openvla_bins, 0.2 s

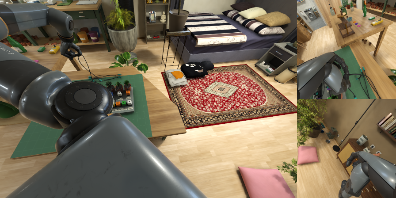R 480 232 232, -1 59 81, 58 66 -48, 28, tips 17 16 108, 27 77 109, 6 44 75, -13 40 67. L -455 -273 641, 18 29 94, 94 -32 -8, 0, tips 18 -38 108, 24 -50 109, 6 -45 64, -14 -43 56. Base. Head 43 54. Camera 622, 0 -58 -81

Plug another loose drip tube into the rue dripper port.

128 128 128 128 128 128 74 128 128 128 128 128 128 128 128 128 128 128 128 107 116 107 137 120 119 1 128 128 128 128 128 128 128 128 128 128 128 128 128 128 128 128 128
